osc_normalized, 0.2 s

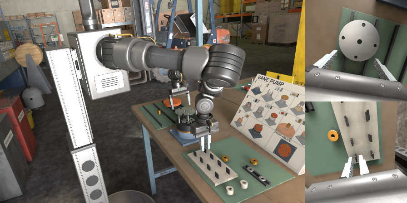R 352 -398 37, 0 0 -100, -100 10 0, 18. L 525 44 41, -2 -24 -97, -100 10 0, 110. Base. Camera -148 -1005 575, 39 85 -37, 89 -45 -11

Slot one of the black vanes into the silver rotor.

[0.002, 0.000, -0.003, 0.000, 0.000, 0.000, 1.00, 0.000, 0.000, 0.000, 0.000, 0.000, 0.000, -1.00, 0.000, 0.000, 0.000]
